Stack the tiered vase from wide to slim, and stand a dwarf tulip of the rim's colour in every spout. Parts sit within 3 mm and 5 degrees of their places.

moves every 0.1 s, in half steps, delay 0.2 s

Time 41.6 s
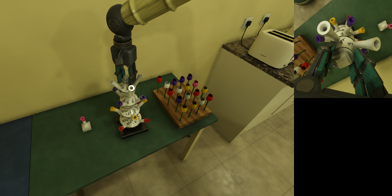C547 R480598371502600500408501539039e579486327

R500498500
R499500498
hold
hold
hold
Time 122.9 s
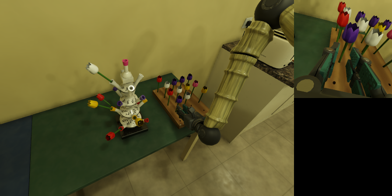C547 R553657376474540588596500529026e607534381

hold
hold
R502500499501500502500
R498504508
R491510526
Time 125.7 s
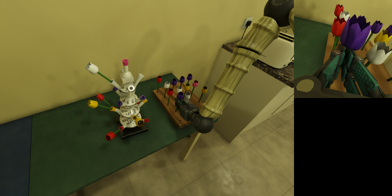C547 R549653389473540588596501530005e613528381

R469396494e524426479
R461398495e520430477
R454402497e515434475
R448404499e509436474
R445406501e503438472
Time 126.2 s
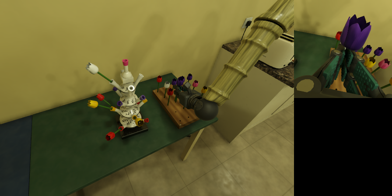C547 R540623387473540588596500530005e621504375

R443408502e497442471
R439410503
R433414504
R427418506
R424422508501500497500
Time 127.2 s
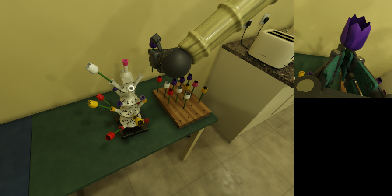C547 R505579390477541588596497527005e612481360

R407448512497512485500
R404454515498512482500
R402462516497514481500
R399472515497516478500
R397484512498516475500
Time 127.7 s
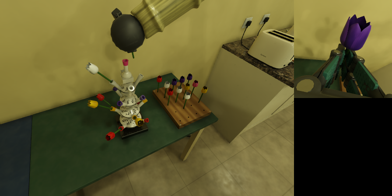C547 R477563394495547588597482515005e583478346

R396496510496518473500
R402516506496518473500
R412536502498518475500
R431560494500516476500
R450582483499516474500
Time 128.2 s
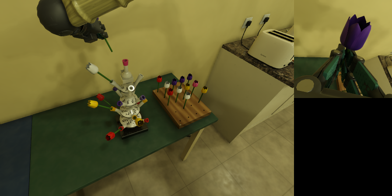C547 R452561397519549585592461502005e554492335

R478596474498516475500
R502600467500516478500
R518594466499512484500
R526582468499506491500
R526562475
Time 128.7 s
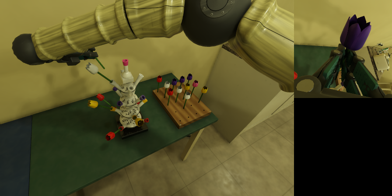C547 R441583391543544579580441489005e530522324

R521544481499502498500
R512524489
hold
R503500501
hold
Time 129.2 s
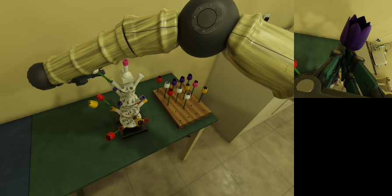C547 R447599385547543577577438487005e529527325

hold
R503504498
R508510494
R513514494
R514516493
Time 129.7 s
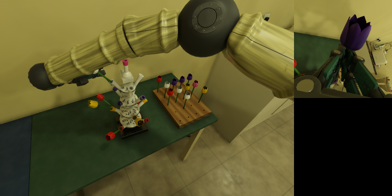C547 R447600385548543577577438487005e530526326

R515520490498500501500
R517524489
R519526489
R522528490
R520524491
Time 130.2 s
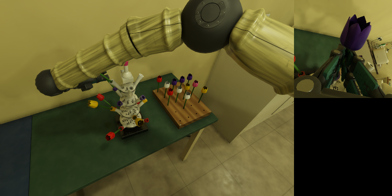C547 R451605383547544577577438488005e532525328

R517518493500502500500
R509512496
R505506497500500500520
hold
R502500499
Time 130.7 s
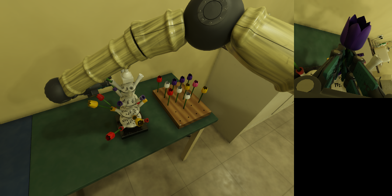C547 R456611381548544576577438487006e533525330

hold
hold
hold
R493494490
R487488480
R479480466
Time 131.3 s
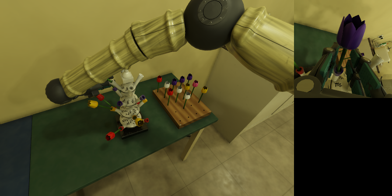C547 R456611381547544577577438487026e533525330

R473474453
R470470434498498501500
R470470416496494505500
R484474405496490508500
R498482397496488508500
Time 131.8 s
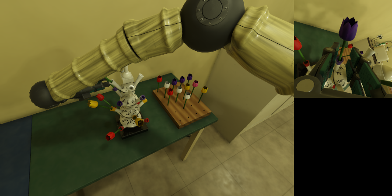C547 R449605367546545577578439489026e530521323

R513488395496486508500
R529496396494484509500
R542502402494484509500
R553508406497484509500
R560512414498482511500
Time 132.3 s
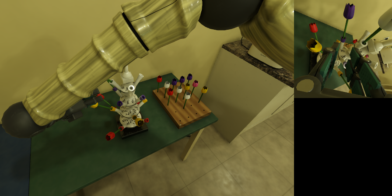C547 R451602342533550580583444501026e533509320

R568518418498480511500
R576522427500480510500
R581526433501478509500
R583532441501476509500
R586538449501476509500
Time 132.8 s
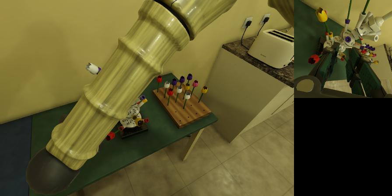C547 R468605319512554584586453518026e539496320

R588542459504476509500
R589548471506474508500
R588556484507474507500
R585564498507474507500
R576570516508474504500
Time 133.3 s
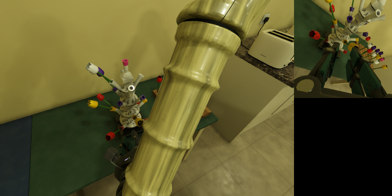C547 R494617306483550585583460540026e541492318

R564572534508474504500
R551574550508474504500
R537574562509474503500
R520570573509476503500e482560517
R508568579509478503500e486556519
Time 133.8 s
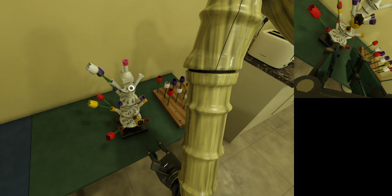C547 R511635313461542582574461555026e536503321

R497562582508480502500e493552522
R491554576506482501500e498542523
R488540561506488501500e500532517
R489528544503492501500e501522512
R494514523e503510508
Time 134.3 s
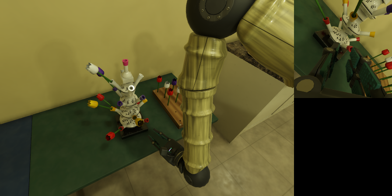C547 R513653334444535575562458566026e533518326

Re502502503
hold
hold
hold
hold
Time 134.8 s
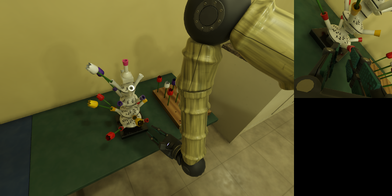C547 R512657340441534573560458568026e533521328

B500500495
B500500483
B500500467
B500500452
R504498502 B500500441
B500500436
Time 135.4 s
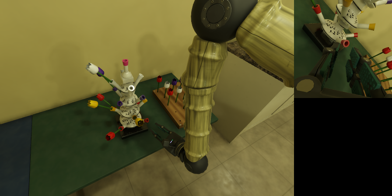C547 R519657345445534576563457564026e540521332

B500500436
B500500441
B500500450
R499500498502500499500 B500500465
B500500482
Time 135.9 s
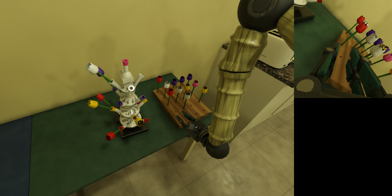C547 R555657364464534587577458548026e572521347

R496500498
R494500499
hold
hold
R505502514497500499500
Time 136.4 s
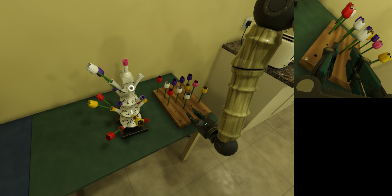C547 R566657368470533589579457543026e582521350

R506506527493500497500
R507506529482502495500
R510506525472504495500
R510502522468504495500e554438509
R509500520464502497500e564438510
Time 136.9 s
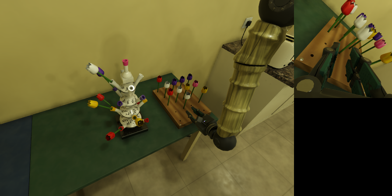C547 R567658373472542586579459546026e589515352

R509496520466498506500e587446521
R513494520470494516500
R512490518480488523500
R508490516490484528500
R505492518500482529500
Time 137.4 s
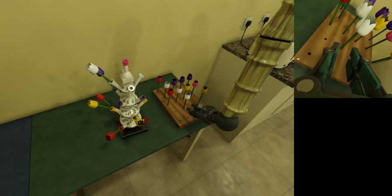C547 R570658379467563570579478557026e613504359

R503496519505480528500
R503500519507480529500e613556542
R506502520510482525500e621566539
R506502520508486519500e603558527
R503500515506492513500e573540516
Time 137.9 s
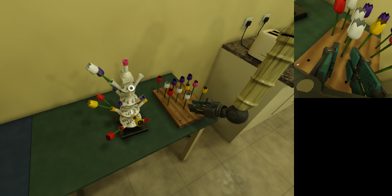C547 R571656385441551563572497569026e643515370

R500500507504496507500
hold
hold
hold
hold
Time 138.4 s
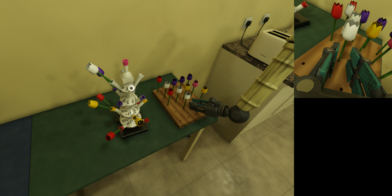C547 R572657388435544562568499573026e653520372

hold
R498500497
hold
R497500499
hold
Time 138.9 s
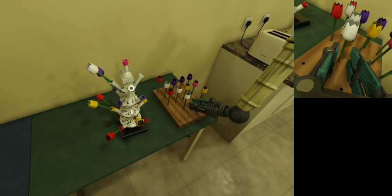C547 R572657387434544562568500573026e653521373

hold
R489506512
R474516525e507526507
R463524535500498500500e517540510
R464524536
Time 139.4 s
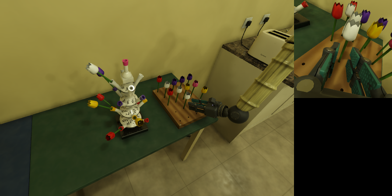C547 R570657388434543562568500573026e652521373

R473516528
R481510515
hold
R498500501
R501498502500500500474
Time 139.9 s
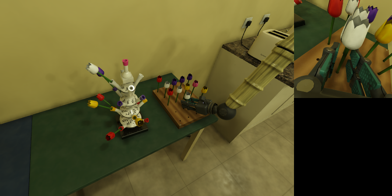C547 R562663396434543561568500574026e651529374

hold
hold
R499500498
hold
hold
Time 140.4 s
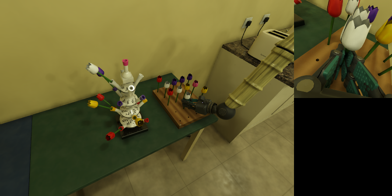C547 R562663397434544561568500574005e651529374

R499486498
R497472499
R497450499
R497434495e514444485
R483424478499496498500e500428478
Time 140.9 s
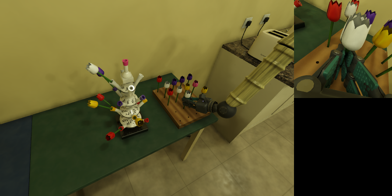C547 R562659397434544561568499574005e652526374

R469422458500492493500e485418474
R461420446500484486500e473404463
R456420443499474481500e469392454
R455422444501470480500
R451424446501468480500
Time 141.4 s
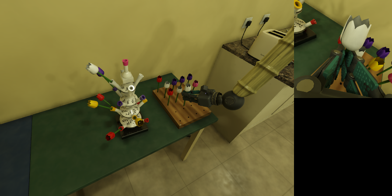C547 R554636386431550553558494581005e649500365

R451426446500466483500e486414447
R450426447503464486500e497426449
R445424448506464491500e508442458
R440424447507464496500e519458470
R435426447508466502500e522474483
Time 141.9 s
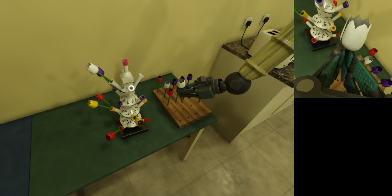C547 R541615371426559532528484595005e646478351

R432428449510468508500e523490494
R430430451513470513500e516500502
R427432453517474518500e503506505
R422436456520478523500e486510507
R419438458522482526500e467508505
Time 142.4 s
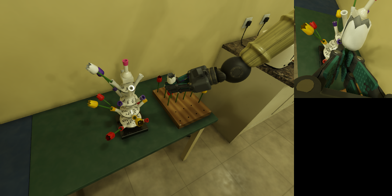C547 R525597359416552517504475597005e649473348

R414442459523486528500e447506500
R413448457523490528500
R417456460521494524500
R427464467519496521500e431504487
R444474475513498515500e443502488
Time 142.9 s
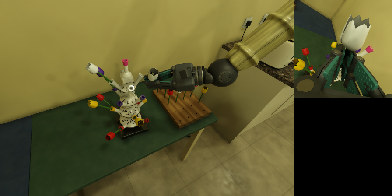C547 R502582347405528513499456590005e637473347

R463482481507500510500e463502491
R483490490503500505500e481502496
R495498496e493502500
Re498502501
hold
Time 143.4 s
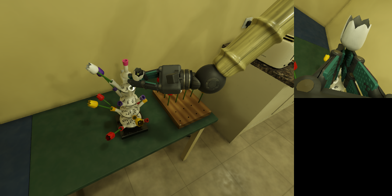C547 R491577342403518514503449586005e624474344

hold
hold
R500506507
R499514513500498500500
R496518512
R496520512
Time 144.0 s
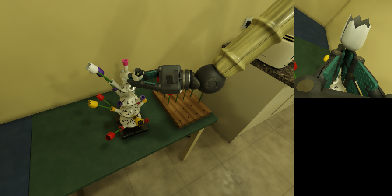C547 R491577342403518514503449586005e624474344

R496520512
R495524513e487518509
R493530519
R492532520
R492528517
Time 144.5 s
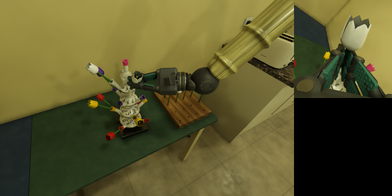C547 R490584347402517513502449586005e622481349

R495520513
R497512507
R498504501502500499520
R500500500
R500500500
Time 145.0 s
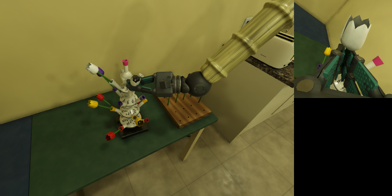C547 R488590350402517513502449586005e621486352

hold
hold
hold
R511496498
R525494495
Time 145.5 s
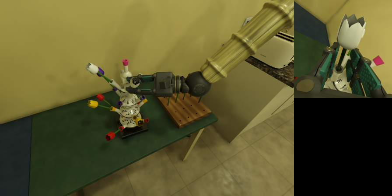C547 R488590350402518513502448585026e620486352

R543492492
R556494494498502501500e543488502
R566508508491508504500e549504515
R573528526485512506500e557528531
R573546533481516508500e554548541
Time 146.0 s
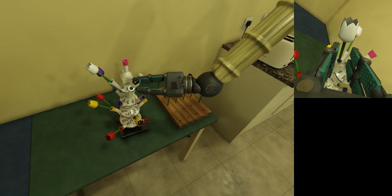C547 R499589350403517514504449586026e627483352

R572556536480520509500e547558541
R568562533477524508500e539562539
R562564528478526507500
R558564528480528506500
R556566530480528506500
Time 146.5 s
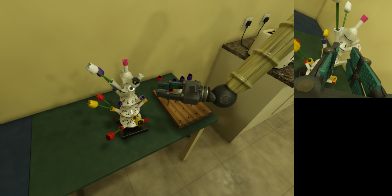C547 R520604359406515531526470592026e643499364

R555566531483528507500e515562526
R552566530485530506500e506560523
R547568531485532503500e506562523
R547568534486532505500e505564521
R549570537489532505500
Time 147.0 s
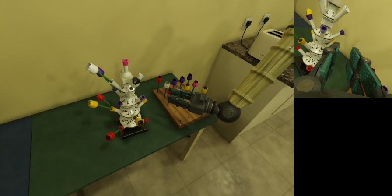C547 R534621367416517551549485586026e647513370

R549570540491532504500
R546570544491534504500
R544572547492534503500e496570512
R542572551495532503500e492566510
R539568558498530504500e496564508
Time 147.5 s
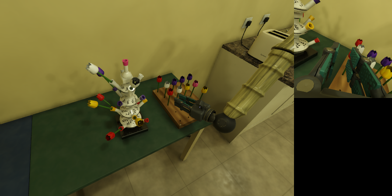C547 R547640379434520573574496568026e649532375

R536562560498526504500e502558506
R530552555499520503500e501544504
R522538543498514501500
R513526530500510500500
R506512515
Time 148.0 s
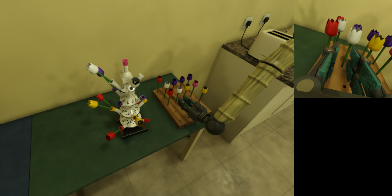C547 R557658395453520586588500548026e648549377

hold
hold
hold
hold
R490504517
R483508536498500501500
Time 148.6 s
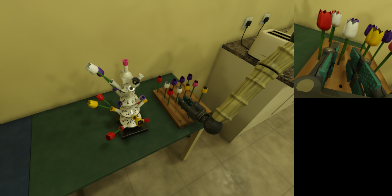C547 R558660397455520587589500546026e648551377

R476510547
R475510548
R479506536
R487504521
R496502508
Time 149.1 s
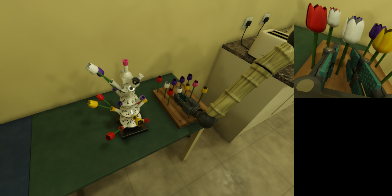C547 R552662408455520587589501546026e646552377

hold
hold
R500500500500500500474
hold
hold
hold
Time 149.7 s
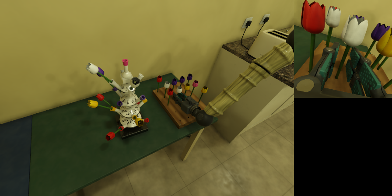C547 R551663410455520587589501546020e646553377

hold
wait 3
R499486498
R499470498e502474499
R499450498
R499434498
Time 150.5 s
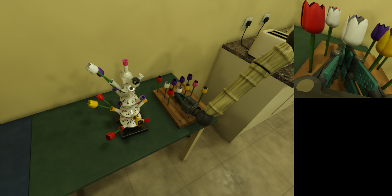C547 R551662410455520587589501546005e646552377

R501418502
R501406504499500498500
R498398508492498496500e542412486
R491398511486494493500e544398480
R482398512481492489500e540396473
